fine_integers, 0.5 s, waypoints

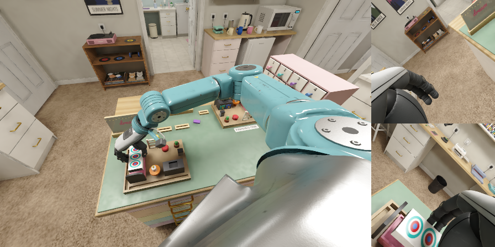R 426 -83 99, 0 -1 -100, 49 87 -1, 41, tips 15 18 124, 23 74 125, 6 74 125. L 418 300 196, 0 -1 -100, -94 35 -1, 60, tips 15 -9 125, 24 -84 125, 7 -84 125. Base. Head -42 47. Camera 124 -53 533, 50 -46 -73, -67 -74 0
42551,-8261,9917,7955,30372,-91,4115,1503,1754,12444,2339,7363,12547,596,7373,12517,41811,29961,19586,17925,-25776,144,5962,1510,-938,12458,2424,-8418,12549,679,-8381,12504,0,0,0,-7354,8216

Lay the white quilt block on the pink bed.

42528,-7765,7825,7939,30353,-29,2657,1592,3231,12147,2280,6629,12362,659,6769,12335,41729,29915,19599,17922,-25776,153,5950,1514,-999,12454,2421,-8355,12547,675,-8315,12505,1,2,0,-7361,8216
